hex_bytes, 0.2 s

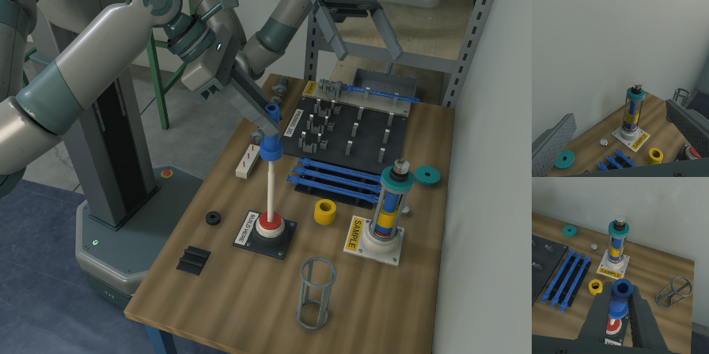R 13 483 612, 65 75 -10, -15 0 -99, 23. L 211 484 838, 31 35 -89, -89 -23 -40, 128. Camera 787, 0 71 71, 100 -1 0

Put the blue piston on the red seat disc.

7BF7FD854800800800DDD800800800800800800000
